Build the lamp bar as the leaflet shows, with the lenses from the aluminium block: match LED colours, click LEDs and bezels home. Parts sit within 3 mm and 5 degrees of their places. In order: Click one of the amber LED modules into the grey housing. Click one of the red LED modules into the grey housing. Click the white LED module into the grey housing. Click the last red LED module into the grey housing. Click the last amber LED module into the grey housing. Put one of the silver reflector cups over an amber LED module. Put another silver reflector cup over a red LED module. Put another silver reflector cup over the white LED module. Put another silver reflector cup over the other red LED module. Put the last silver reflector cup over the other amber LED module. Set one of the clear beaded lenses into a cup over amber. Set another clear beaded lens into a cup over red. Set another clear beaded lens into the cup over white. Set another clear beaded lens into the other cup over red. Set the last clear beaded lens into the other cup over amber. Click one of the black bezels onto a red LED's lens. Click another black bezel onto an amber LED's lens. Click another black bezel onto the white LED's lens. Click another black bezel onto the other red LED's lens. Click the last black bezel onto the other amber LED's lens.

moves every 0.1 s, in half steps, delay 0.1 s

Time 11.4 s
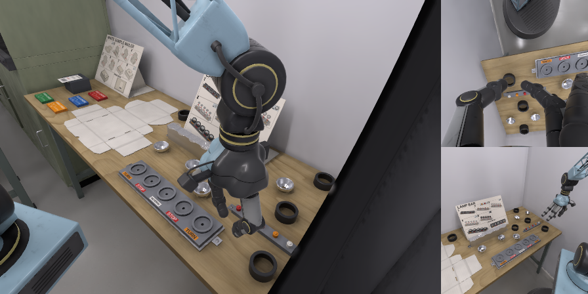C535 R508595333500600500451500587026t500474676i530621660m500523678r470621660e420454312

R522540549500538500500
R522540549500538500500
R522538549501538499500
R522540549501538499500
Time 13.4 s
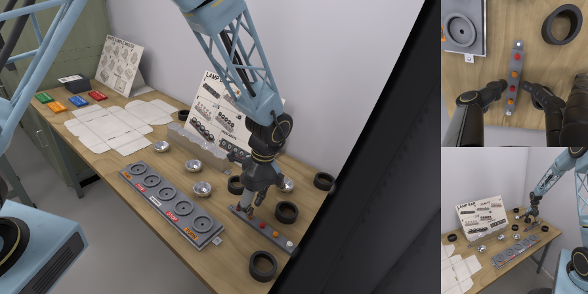C535 R529638377500600500561500579026t500474676i530621660m500523678r470621660e468478339

hold
R500500500
hold
hold
hold
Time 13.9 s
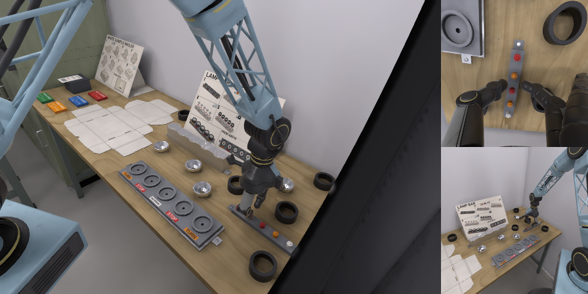C535 R529639377501600500561499579026t500474676i530621660m500523678r470621660e468479339

hold
R496514501
R493528504
R492536506
R494530506
R494518503
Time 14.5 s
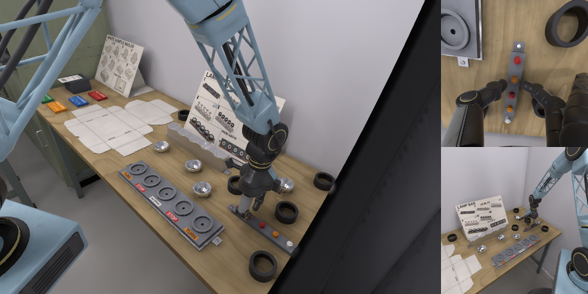C535 R528644378501600500561500579026t500474676i530621660m500523678r470621660e471482342

hold
hold
hold
hold
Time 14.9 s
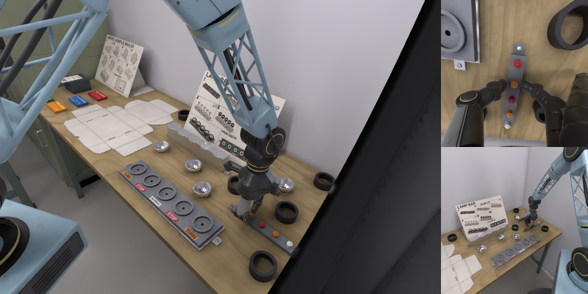C535 R527646378501600500561499579026t500474676i530621660m500523678r470621660e471482342

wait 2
Rt500504500i500504496m500496500r500504496
R500502500t500506500m500495500
Rm500495500
Rt500506500i500504496m500495500r500504496
Rt500506500m500495500
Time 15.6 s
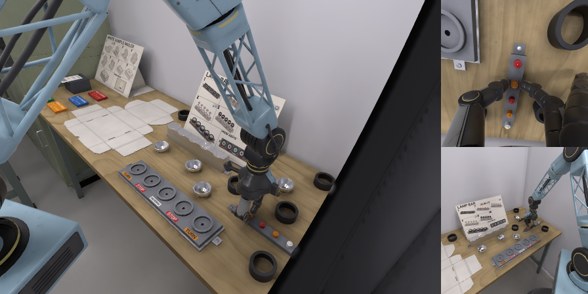C535 R527646378501600500561499579015t500480676i530620661m500518678r470620661e471482342

Rt500506500m500495500
Rt500502499m500498499
Rt500503498i500503497m500493497r500503497
Rt500506497i500499501m500488495r500499501
